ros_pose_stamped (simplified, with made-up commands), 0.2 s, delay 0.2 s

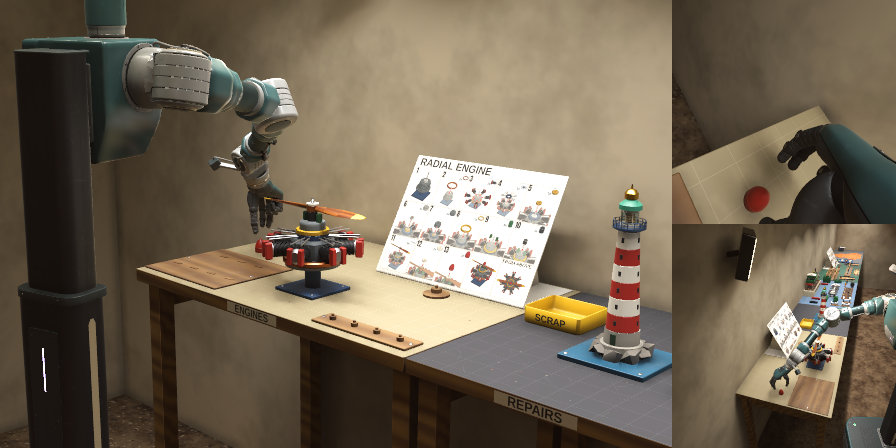R 697 94 869, -1 -1 -100, 97 24 -1, 59, tips 15 12 125, 24 85 125, 7 85 125, -10 40 66, -21 39 60. Base. Camera -1374 -1299 1433, 85 48 -22, 49 -87 0
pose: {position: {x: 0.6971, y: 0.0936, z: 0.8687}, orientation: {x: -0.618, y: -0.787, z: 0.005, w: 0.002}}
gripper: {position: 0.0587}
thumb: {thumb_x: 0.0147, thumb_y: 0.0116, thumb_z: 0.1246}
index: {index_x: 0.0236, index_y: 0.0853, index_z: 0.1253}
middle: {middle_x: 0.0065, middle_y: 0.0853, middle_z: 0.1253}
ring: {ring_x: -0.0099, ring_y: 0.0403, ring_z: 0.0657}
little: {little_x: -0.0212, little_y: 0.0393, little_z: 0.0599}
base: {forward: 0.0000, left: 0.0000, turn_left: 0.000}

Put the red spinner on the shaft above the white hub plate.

pose: {position: {x: 0.6960, y: 0.0920, z: 0.8538}, orientation: {x: -0.618, y: -0.786, z: 0.006, w: 0.002}}
gripper: {position: 0.0438}
thumb: {thumb_x: 0.0149, thumb_y: 0.0173, thumb_z: 0.1246}
index: {index_x: 0.0236, index_y: 0.0754, index_z: 0.1254}
middle: {middle_x: 0.0065, middle_y: 0.0755, middle_z: 0.1254}
ring: {ring_x: -0.0100, ring_y: 0.0403, ring_z: 0.0654}
little: {little_x: -0.0216, little_y: 0.0392, little_z: 0.0593}
